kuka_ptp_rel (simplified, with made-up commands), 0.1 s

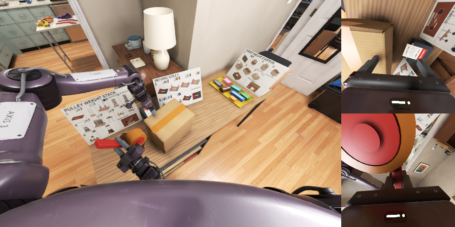R joints 1 10 -79 100 29 11 -28, 314 239 339, 62 76 21, -60 63 -50, 22. L joints 92 28 -113 76 -60 8 94, 578 145 230, 9 -13 -99, 72 69 -3, 110. Torso joints 860. Base. Head 0 54. Camera 126 2 812, 59 0 -81, 0 -100 0

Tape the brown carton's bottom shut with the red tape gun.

R: PTP_REL {A1 -0.06, A2 -0.18, A3 -0.02, A4 -0.26, A5 0.06, A6 0.23, A7 0.16}
R: GRIP(0.1)
L: PTP_REL {A1 -0.05, A2 -0.03, A3 -0.02, A4 -0.06, A5 0.04, A6 -0.01, A7 -0.02}
L: GRIP(109.2)
